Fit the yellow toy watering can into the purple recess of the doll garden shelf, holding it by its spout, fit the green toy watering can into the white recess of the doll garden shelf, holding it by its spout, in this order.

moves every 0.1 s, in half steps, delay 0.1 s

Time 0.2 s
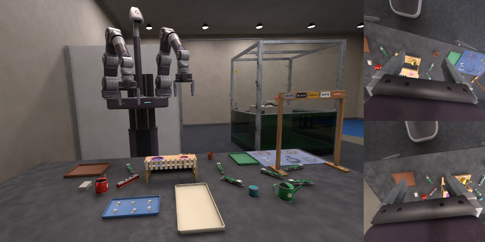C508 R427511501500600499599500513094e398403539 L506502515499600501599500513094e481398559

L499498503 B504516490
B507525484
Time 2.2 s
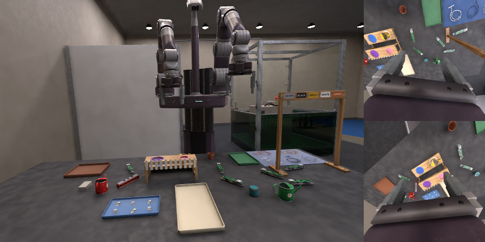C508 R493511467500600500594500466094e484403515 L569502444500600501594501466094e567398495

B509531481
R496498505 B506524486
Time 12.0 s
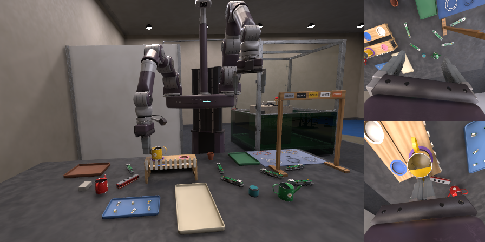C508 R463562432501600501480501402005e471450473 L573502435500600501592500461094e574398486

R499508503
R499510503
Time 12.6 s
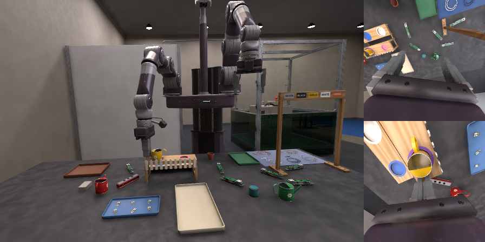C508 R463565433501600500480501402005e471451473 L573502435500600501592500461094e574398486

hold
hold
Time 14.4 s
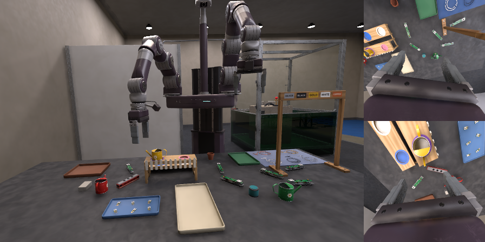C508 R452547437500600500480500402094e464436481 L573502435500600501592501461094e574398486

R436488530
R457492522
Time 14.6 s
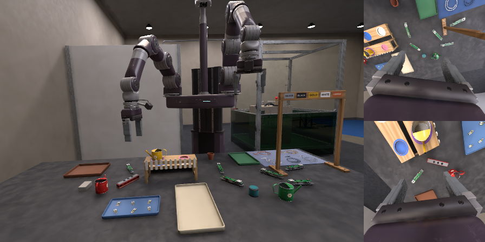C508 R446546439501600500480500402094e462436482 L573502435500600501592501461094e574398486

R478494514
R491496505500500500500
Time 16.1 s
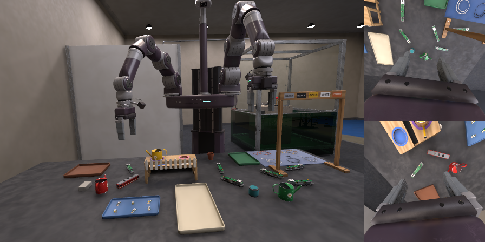C508 R440545442501600500480500402094e458435484 L581521421500600501600500507064e577408465

L525560457497440499494
L525560457497440499500
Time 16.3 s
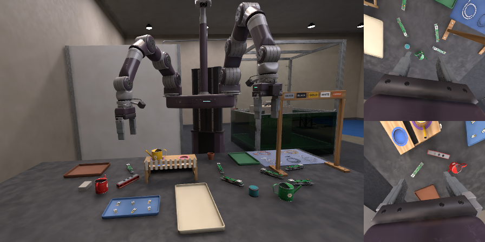C508 R440545442501600500480500402094e458435484 L583528416500600501596500528058e579414459

L525558457497438499494
L525558457497438499500
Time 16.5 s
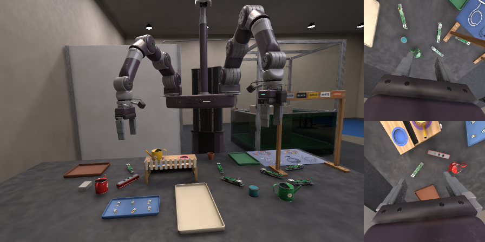C508 R440545442501600500480500402094e458435484 L586534411500600501588500548052e581419453

L527560456498438501494
L525558457498440501500
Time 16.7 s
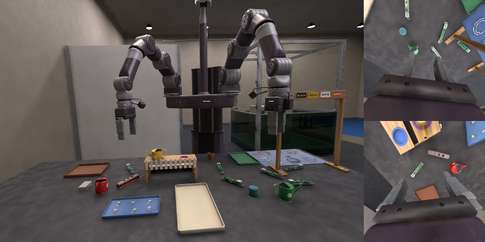C508 R440545442501600500480500402094e458435484 L589542405500600501571500571046e584429446

L525558457497440499494
L527562456499440498500
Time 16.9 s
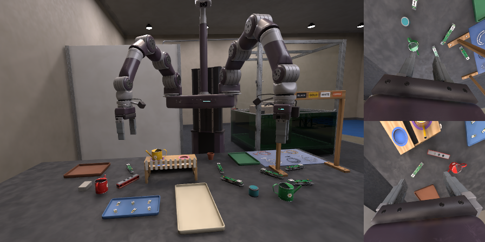C508 R440545442501600500480500402094e458435484 L592548401500600501554500584040e586436442

L527566456499442498494
L526568454497446499500
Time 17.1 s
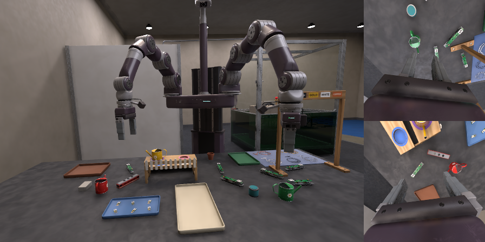C508 R440545442501600500480500402094e458435484 L594554397500600501540499592034e587440440

L525570457497450499494
L522566463497458499500
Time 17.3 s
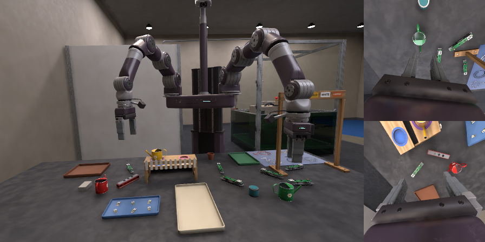C508 R440545442501600500480500402094e458435484 L596561392500600501522499598028e588448436

L517558473497468499500
L508544486497482499500
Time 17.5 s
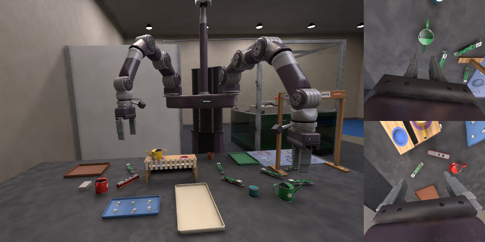C508 R440545442501600500480500402094e458435484 L599570388500600502506498600028e590461433

L502528496497492499500
L500516500
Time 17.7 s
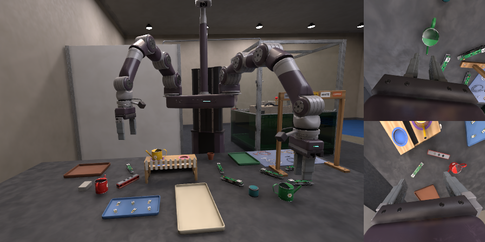C508 R440545442501600500480500402094e458435484 L599573387500600501503499600028e591464433

L499508503
hold
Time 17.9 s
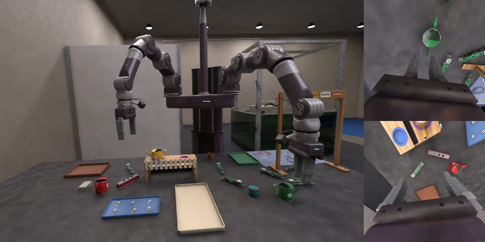C508 R440545442501600500480500402094e458435484 L599574387500600501502499600028e591466433

hold
hold
L498498501
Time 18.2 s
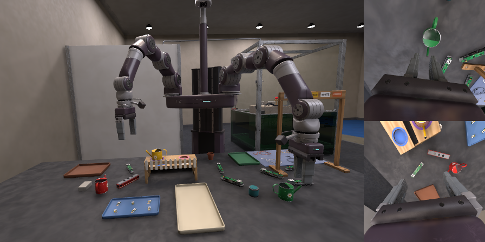C508 R440545442501600500480500402094e458435484 L599575387500600501502499600028e591466433

hold
L499502505497500499500
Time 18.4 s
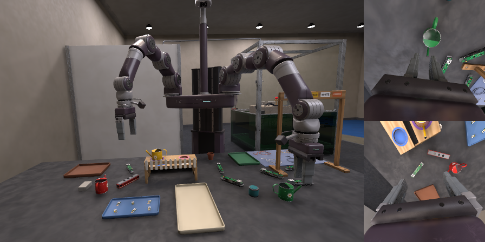C508 R440545442501600500480500402094e458435484 L599575387500600501502499600028e591466433

L497506511
L495516515
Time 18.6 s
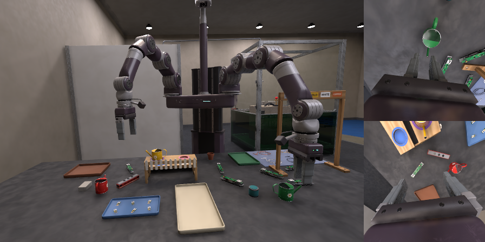C508 R440545442501600500480500402094e458435484 L599576387500600499502501600028e591466433

L495526515
L497534511
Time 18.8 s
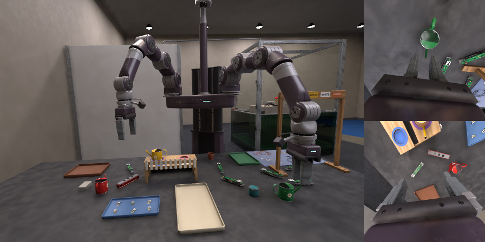C508 R440545442501600500480500402094e458435484 L599578389500600500502500600028e590467433

L499536505
L499532503
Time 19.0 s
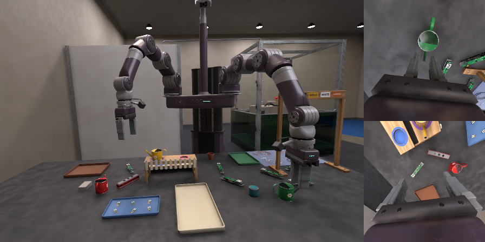C508 R440545442501600500480500402094e458435484 L599582389500600500502500600028e590471432

L499524503
L499516503
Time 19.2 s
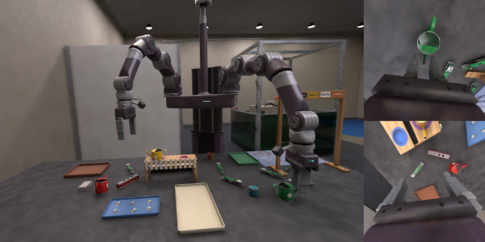C508 R440545442501600500480500402094e458435484 L599585389500600500502500600028e590474432

L499510503
hold
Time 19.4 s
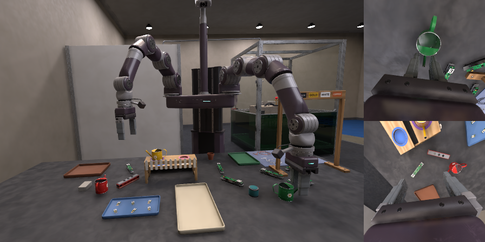C508 R440545442501600500480500402094e458435484 L599587389500600500502500600028e590475432

hold
L499498503500500500485
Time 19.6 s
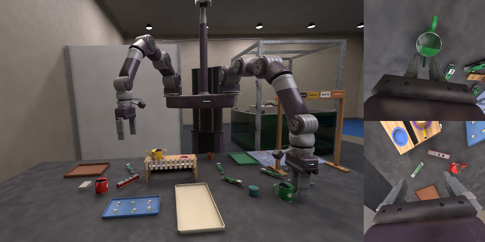C508 R440545442501600500480500402094e458435484 L599587389500600500502500600028e590475432

hold
hold
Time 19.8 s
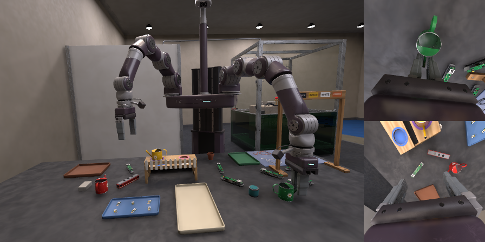C508 R440545442501600500480500402094e458435484 L599587389500600500502500600013e590475432

hold
L499496503499500498487
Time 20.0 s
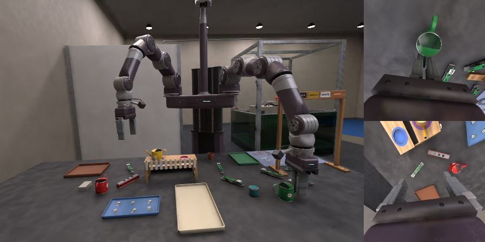C508 R440545442501600500480500402094e458435484 L599587389500600500502500600013e591476432

hold
L499498503500500500500
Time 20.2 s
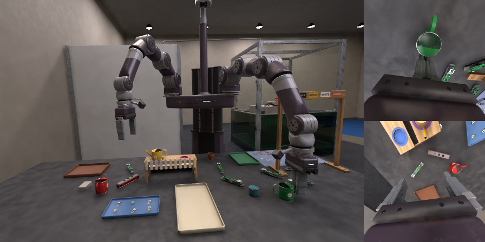C508 R440545442501600500480500402094e458435484 L599587389501600499502501600005e590475432

L499498503
hold
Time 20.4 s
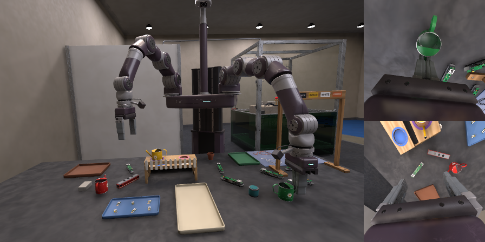C508 R440545442501600500480500402094e458435484 L599587389500600500502500600005e590475432

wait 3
L498494504
hold
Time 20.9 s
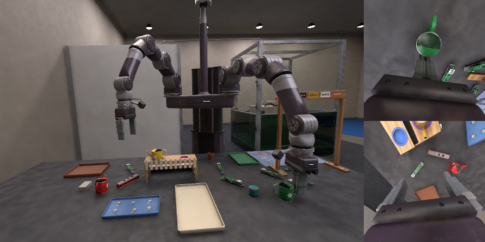C508 R440545442501600500480500402094e458435484 L599587389500600500502500600005e590475432

hold
hold
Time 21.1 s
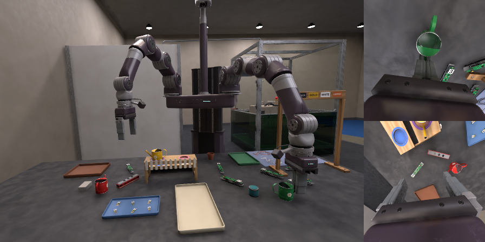C508 R440545442501600500480500402094e458435484 L599587389500600500502500600005e590475432

hold
L499490503
L498480504
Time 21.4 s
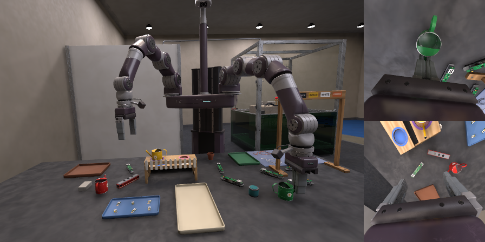C508 R440545442501600500480500402094e458435484 L599587389500600500502500600005e590475432

L496464505
L494450506
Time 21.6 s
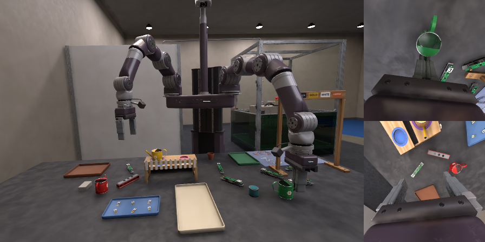C508 R440545442501600500480500402094e458435484 L598583390500600499502501600005e590471432

L491440508500502500500
L487440513501504502500
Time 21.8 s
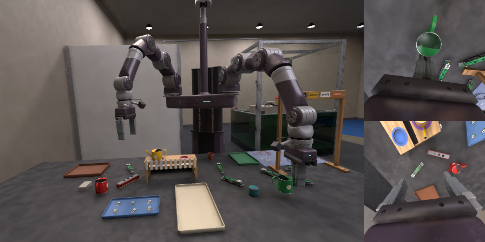C508 R440545442501600500480500402094e458435484 L598577390501600499502501600005e590465433

L487452513
L490468511
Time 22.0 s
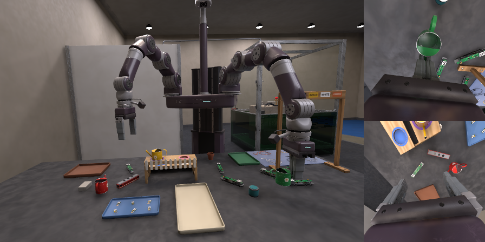C508 R440545442501600500480500402094e458435484 L596573391500600499504501600005e589462433

L494484506
hold
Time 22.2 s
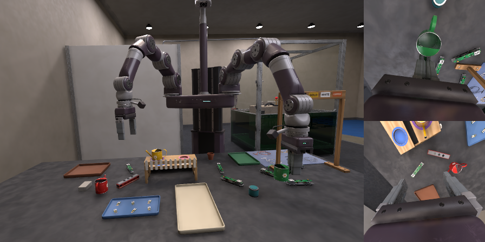C508 R440545442501600500480500402094e458435484 L596570392500600499504501600005e589458434

L499498503500502500500
hold
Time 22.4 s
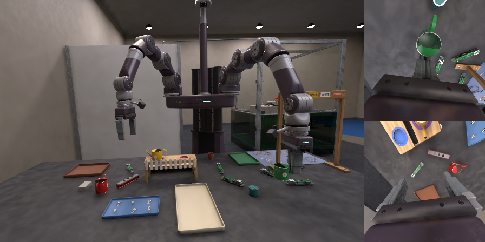C508 R440545442501600500480500402094e458435484 L595570392500600500504500600005e589458434

hold
L492496510
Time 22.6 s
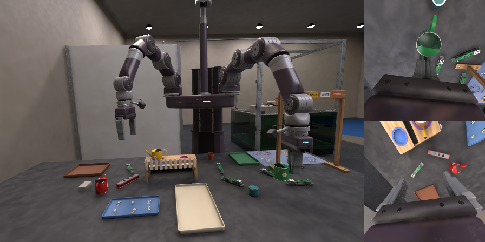C508 R440545442501600500480500402094e458435484 L596570392500600500505501600005e589458434

L480494517
L460490531501500497500
